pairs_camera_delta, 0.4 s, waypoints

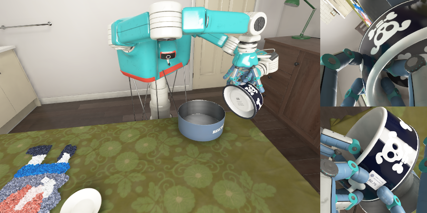R 318 -89 655, 10 86 50, -89 31 -34, 19, tips 0 -17 110, 85 0 117, 0 16 111, -85 0 118. L 312 -84 701, -82 52 -23, 28 72 64, 31, tips 0 18 120, 27 0 123, 0 -26 124, -22 0 122. Camera 1235, -7 -85 -52

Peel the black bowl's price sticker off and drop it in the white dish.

R: position x=+2 y=+1 z=+2 grip=-15 thumb thumb_x=+0 thumb_y=+3 thumb_z=-1 index index_x=+1 index_y=+0 index_z=-1 middle middle_x=+0 middle_y=-4 middle_z=-3 ring ring_x=-2 ring_y=+0 ring_z=-2 | L: position x=-1 y=-1 z=-1 rotation rx=-0.4 ry=+0.2 rz=-0.1 grip=-15 thumb thumb_x=+0 thumb_y=-18 thumb_z=-11 index index_x=-36 index_y=+0 index_z=-22 middle middle_x=+0 middle_y=+38 middle_z=-25 ring ring_x=+33 ring_y=+0 ring_z=-23
